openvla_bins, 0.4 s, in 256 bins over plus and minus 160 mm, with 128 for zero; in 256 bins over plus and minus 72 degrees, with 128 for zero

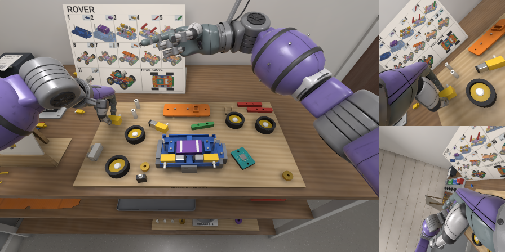R -61 -176 357, -67 42 -61, -73 -22 65, 52, tips 15 1 124, 15 92 125, 7 44 75, -10 41 66. L -237 -27 528, -9 64 76, -11 76 -65, 5, tips 15 -31 124, 16 -59 125, 6 -44 69, -10 -40 61. Base. Head 0 50. Camera 1255, 0 -64 -77

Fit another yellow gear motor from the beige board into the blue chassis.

127 128 128 128 128 128 136 128 128 128 128 128 128 128 128 128 128 128 128 138 118 111 127 135 156 0 128 128 128 128 128 128 128 128 126 128 128 127 128 128 128 128 128
